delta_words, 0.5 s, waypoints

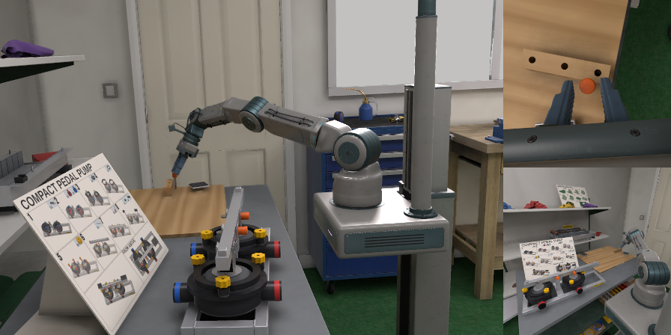R -313 452 1988, -47 87 -17, -35 0 94, 30. Base. Camera 1399, -1 22 98, 100 4 0

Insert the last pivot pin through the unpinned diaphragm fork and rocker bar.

R left 5 down 8 near 1 tipaway 0 B500500500
